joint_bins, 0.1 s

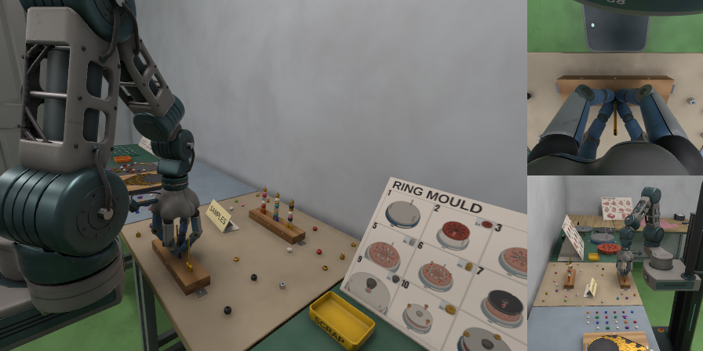R joints 79 -115 7 139 0 34 -9, 298 -12 60, 0 0 -100, 71 71 0, 12, tips 0 -15 157, 15 0 157, 0 16 157, -15 0 157. Torso joints 571. Base. Camera 80 -560 442, 64 71 -31, 76 -65 7

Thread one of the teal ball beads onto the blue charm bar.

128 128 127 128 128 129 128 22 128 126 128 130 128 128 128 130 128 126 128 128 128 128 128 128
